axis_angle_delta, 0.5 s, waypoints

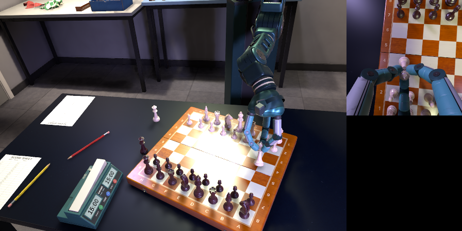R 566 -256 83, 39 -21 -89, -87 -41 -29, 9, tips 0 -13 151, 11 7 152, -11 6 151. Camera 1072 -540 631, -79 7 -60, 16 98 -10

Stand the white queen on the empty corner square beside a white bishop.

position: -0.1 0.0 2.7; rotation: 0.57 0.82 0.01 0.5; gripper: 0.0; thumb: 0.0 0.2 -0.1; index: -0.2 -0.1 -0.1; middle: 0.2 -0.1 -0.1
